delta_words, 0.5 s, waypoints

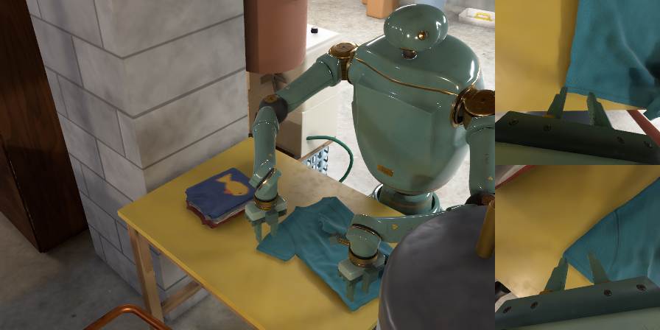R 19 1054 1139, -1 100 0, 89 0 46, 38. L 248 1052 915, 0 100 0, 86 0 51, 38. Base. Camera 1098, -2 58 82, 100 3 0

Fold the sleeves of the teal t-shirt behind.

R down 26 away 3 tipaway 0 L left 1 down 31 away 2 tipaway 0
